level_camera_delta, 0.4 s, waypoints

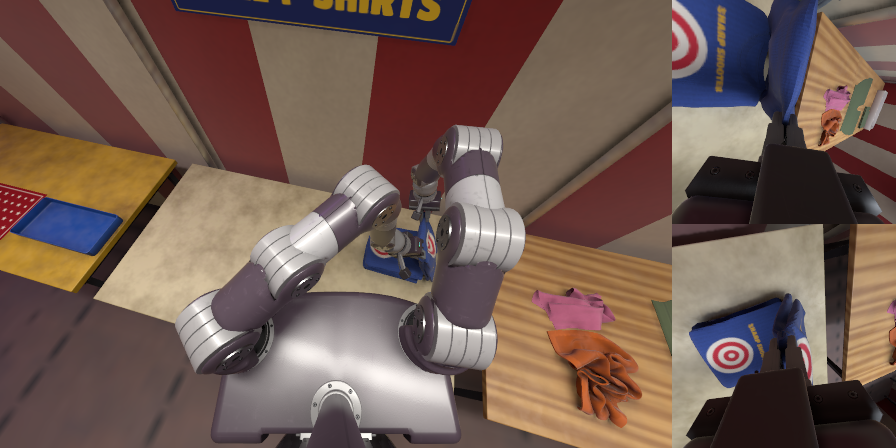R 315 758 462, 27 96 -7, 93 -28 -25, 10. L 275 759 317, 67 74 7, 73 -65 -18, 8. Base. Head 0 60. Camera 967, 0 87 50, 100 0 0

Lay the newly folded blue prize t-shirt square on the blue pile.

R403548526498500492497 L405548525500500500497 B500500500
